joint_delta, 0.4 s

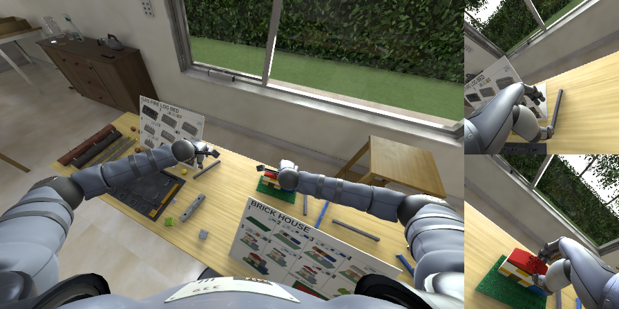R joints 45 44 -82 103 7 -75 98, 523 -223 109, 11 -4 -99, 92 -38 12, 25, tips 15 26 124, 24 66 125, 8 66 125, -10 43 56, -22 41 51. L joints 53 38 -76 100 28 -64 62, 563 131 169, 0 0 -100, -99 11 0, 54, tips 15 -12 124, 24 -81 126, 6 -81 125, -10 -40 66, -21 -39 60. Torso joints 841. Base. Head 0 52. Camera 125 0 766, 62 0 -78, 0 -100 0

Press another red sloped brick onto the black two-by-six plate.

R523498505463599534455485t505540481i497479492m498481491r500500500l501500500 L501499500497501501499501t500500500i500499500m500500500r500500499l501499500
